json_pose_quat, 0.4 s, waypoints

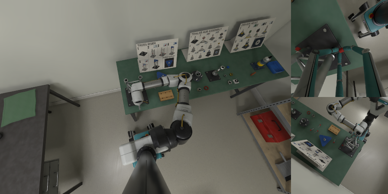R 386 -60 850, 16 -1 -99, -42 90 -8, 14, tips 0 -10 200, 17 11 199, -9 5 199. Base. Camera 55 -24 1867, 34 -11 -93, -31 -95 0
{"arm": {"position": [0.386, -0.060, 0.850], "rotation": [0.079, -0.220, 0.972, -0.025], "gripper": 0.014, "thumb": [0.000, -0.010, 0.200], "index": [0.017, 0.011, 0.199], "middle": [-0.009, 0.005, 0.199]}, "base": [0.000, 0.000, 0.000]}

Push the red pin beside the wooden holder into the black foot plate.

{"arm": {"position": [0.393, -0.060, 0.849], "rotation": [0.103, -0.220, 0.969, -0.034], "gripper": 0.000, "thumb": [0.000, -0.005, 0.199], "index": [0.014, 0.010, 0.199], "middle": [-0.002, 0.000, 0.197]}}
